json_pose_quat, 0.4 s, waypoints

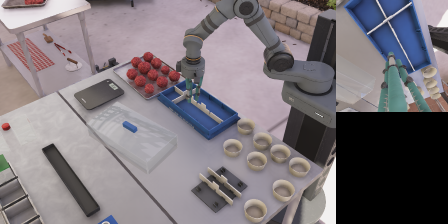R 413 -361 111, 1 -1 -100, -98 -19 -1, 26. Base. Camera 1218 541 1092, -44 -60 -66, -78 62 -5
{"arm": {"position": [0.413, -0.361, 0.111], "rotation": [0.001, 0.771, -0.636, 0.008], "gripper": 0.026}, "base": [0.000, 0.000, 0.000]}

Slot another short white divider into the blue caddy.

{"arm": {"position": [0.477, -0.226, 0.115], "rotation": [-0.003, 0.617, -0.787, 0.003]}}
